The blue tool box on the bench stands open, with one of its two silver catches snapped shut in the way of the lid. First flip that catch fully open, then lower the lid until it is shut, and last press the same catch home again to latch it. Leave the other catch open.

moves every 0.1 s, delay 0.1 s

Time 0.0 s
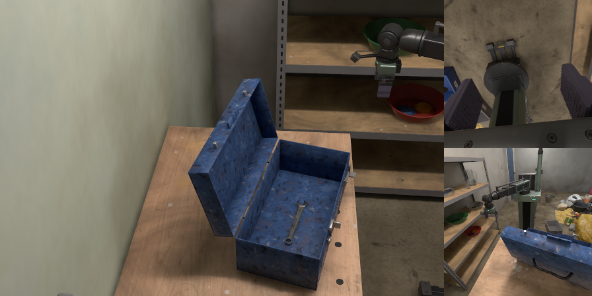C541 R623769627500600500514500599094e644720615

hold
B505500500
B518500500
B534500500
B543500500
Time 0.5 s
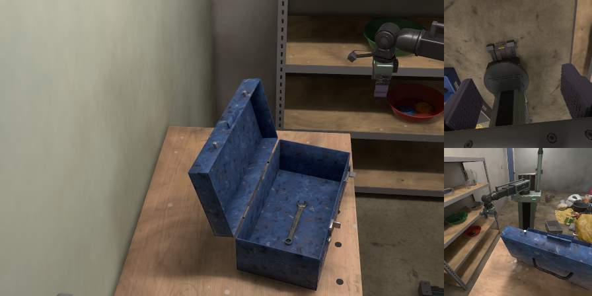C541 R618768628500600500514500599094e641720615

B541500500
B529500500
B513500500
hold
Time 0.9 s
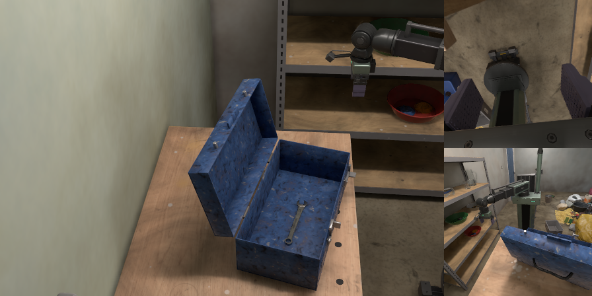C541 R602769630500600500514500599094e625720618

hold
hold
hold
hold
R503500485500501503460
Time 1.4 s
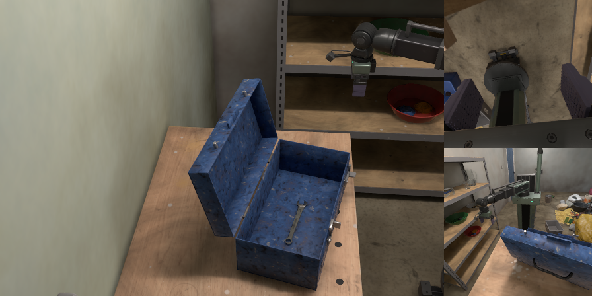C541 R603769630500600500514500599094e625720618

R507500469500502506460
R510499454500502508460
R509499447500503509500
R507498441500504511500
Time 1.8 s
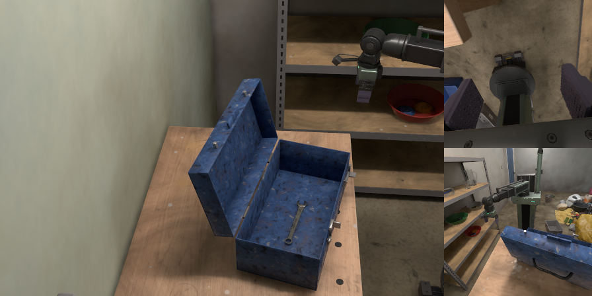C541 R605768618492600500516501599094e631720607

R505497440500504511500
R503496440500503511500
R500495440500503512500
R497494440500504512500
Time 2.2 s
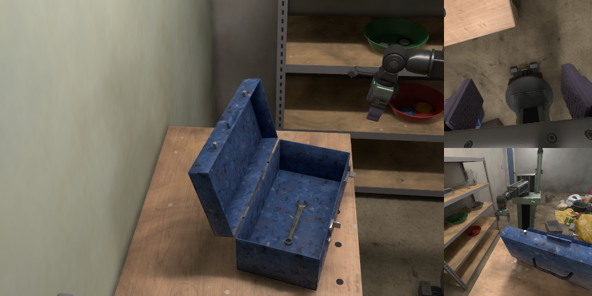C541 R608767592477597502521503598094e643720584

R494494440499503511460
R491493440499503511460
R489492441500503511471
R486492441500503511500
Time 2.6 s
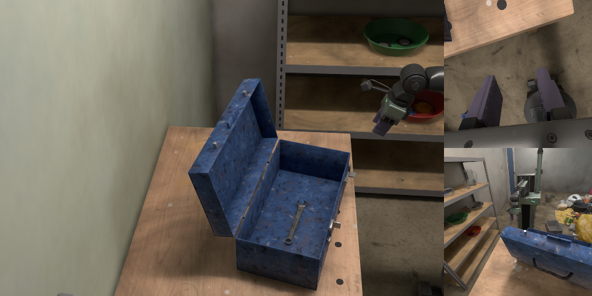C541 R605765566461592504526506596036e649720562

R483491441499503511500
R481491442499503511500
R479490442500503511500
R478490443500503510500
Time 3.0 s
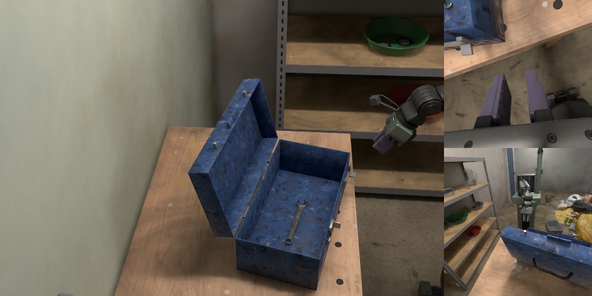C541 R599761541447584507530511595022e650720541

R476491444500502509500
R475491444500502509500
R473490444499502509500
R473491444499502508500
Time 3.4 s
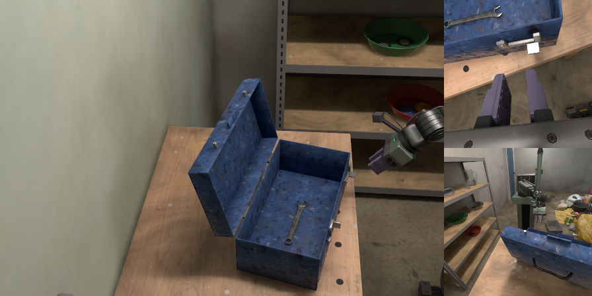C541 R589757516436576510532514594022e644720520

R474491445500502508500
R474491444500502507500
R476492445500502506500
R478493445500502505500
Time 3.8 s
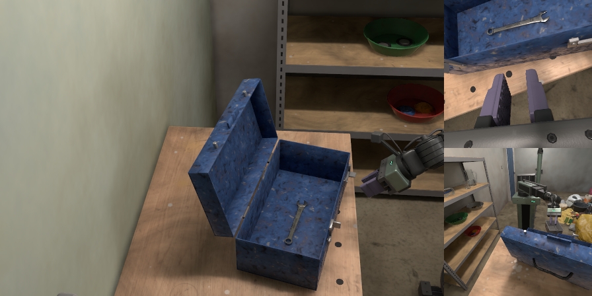C541 R578753492428568512534519592022e635720498

R482494446500501504500
R488496455500500503500
R493498467
R497499482
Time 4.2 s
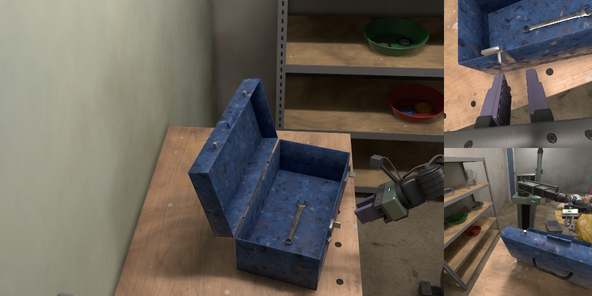C541 R570751469424564514534520592022e627720477

hold
hold
hold
hold
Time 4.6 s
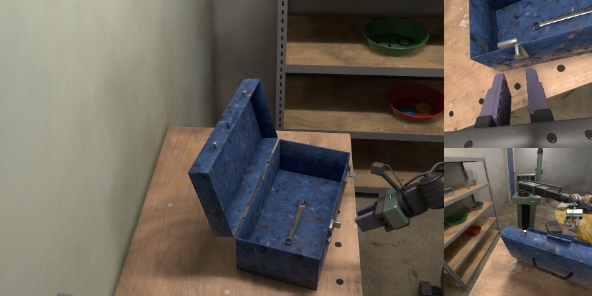C541 R570751464424563514534521592022e627720473

R500505500e500505500
R500513500e500513500
R500520500e500519500
R500521500e500521500
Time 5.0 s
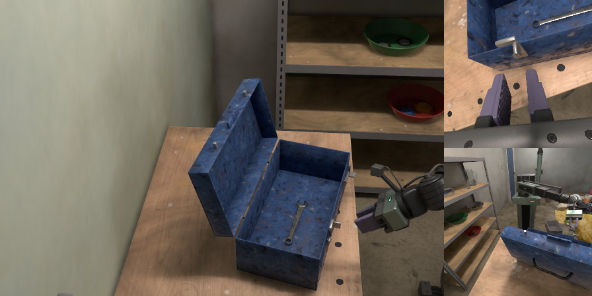C541 R570753464424563514534521592022e627722473

R500516500e500517500
R500508500e500509500
hold
hold
